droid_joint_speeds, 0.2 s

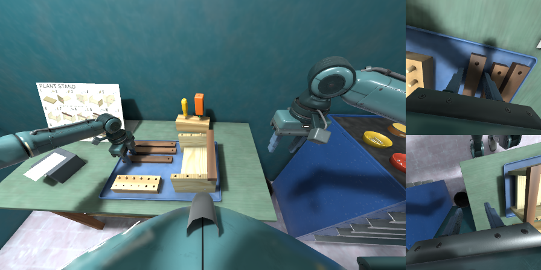R joints 86 61 -75 124 95 -100 64, 368 -236 246, 0 1 -100, 2 100 1, 50. L joints 72 54 -93 84 82 -71 -61, 487 338 32, -1 -1 -100, 100 -3 -1, 44. Torso joints 408. Base. Head 0 45. Camera 111 0 558, 71 0 -71, 0 -100 0

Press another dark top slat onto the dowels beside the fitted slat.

[0.00, 0.00, 0.00, 0.00, 0.00, 0.00, 0.00, 0.54, -0.03, -0.05, -0.09, -0.08, 0.00, 0.12, -0.01, 0.60, 0.002, 0.000, 0.000, 0.00, 0.00, 0.00]
